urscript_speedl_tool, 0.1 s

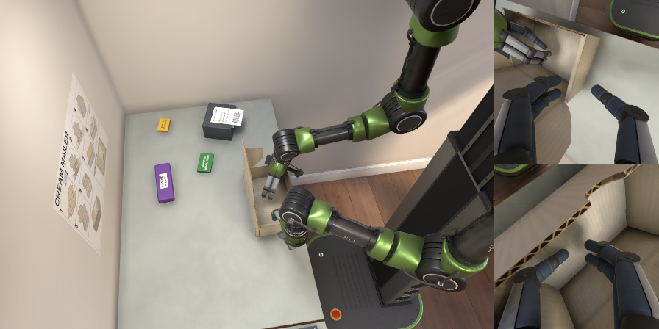R 58 1151 635, -28 86 -43, -23 -49 -84, 24, tips 0 -21 145, 12 20 147, -12 20 146. L 89 1066 467, -19 86 47, 31 50 -81, 45, tips 0 31 145, 12 -30 146, -12 -31 146. Base. Camera 1180, -1 84 54, 100 1 0

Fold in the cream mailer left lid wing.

speedl(in_tool([0.000, 0.000, 0.000, 0.00, 0.00, 0.00]), a=5) # right
rq_move(154) # right
set_thumb([0.000, 0.000, 0.000]) # right
set_index([0.000, 0.000, 0.000]) # right
set_middle([0.000, 0.000, 0.000]) # right
speedl(in_tool([-0.118, 0.071, -0.094, 0.46, -0.28, -0.36]), a=5) # left
rq_move(165) # left
set_thumb([0.000, 0.000, 0.000]) # left
set_index([0.000, 0.000, 0.000]) # left
set_middle([0.000, 0.000, 0.000]) # left
set_base([0.000, 0.000, 0.00])
